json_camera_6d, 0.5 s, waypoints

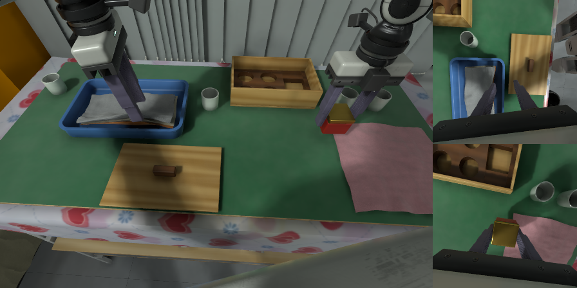R 287 -59 520, 0 60 80, 100 0 0, 59. L -171 -82 461, 10 60 79, 14 78 -61, 50. Base. Head -12 53. Camera 459, 0 -60 -80
{"right": {"position": [0.287, -0.059, 0.520], "rotation": [0.005, -0.797, 0.604, 1.000, 0.003, -0.004], "gripper": 0.059}, "left": {"position": [-0.171, -0.082, 0.461], "rotation": [0.986, -0.169, 0.006, 0.138, 0.783, -0.607], "gripper": 0.050}, "base": [0.000, 0.000, 0.000], "head": [-0.217, 0.930]}

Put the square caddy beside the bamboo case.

{"right": {"position": [0.240, -0.086, 0.552], "rotation": [0.008, -0.800, 0.600, 1.000, 0.008, -0.003], "gripper": 0.055}, "left": {"position": [-0.171, -0.082, 0.461], "rotation": [0.986, -0.169, 0.004, 0.137, 0.788, -0.601], "gripper": 0.050}, "base": [0.000, 0.000, 0.000], "head": [-0.217, 0.930]}
